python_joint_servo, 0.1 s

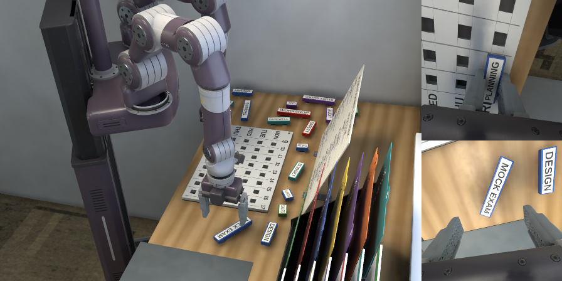R joints 56 34 38 109 12 -1 51, 217 -423 78, 0 0 -100, 87 -49 -1, 94. L joints -42 48 36 106 -1 -11 107, 259 12 16, 0 0 -100, -90 43 0, 24. Torso joints 814. Base. Camera 115 -1491 1106, 6 81 -59, 99 -14 -8
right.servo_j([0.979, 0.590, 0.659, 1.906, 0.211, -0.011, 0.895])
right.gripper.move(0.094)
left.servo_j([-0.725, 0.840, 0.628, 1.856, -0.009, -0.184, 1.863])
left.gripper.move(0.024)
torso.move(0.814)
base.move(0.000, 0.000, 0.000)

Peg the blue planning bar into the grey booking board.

right.servo_j([0.979, 0.589, 0.659, 1.907, 0.211, -0.010, 0.895])
left.servo_j([-0.727, 0.838, 0.628, 1.858, -0.006, -0.183, 1.862])
left.gripper.move(0.000)
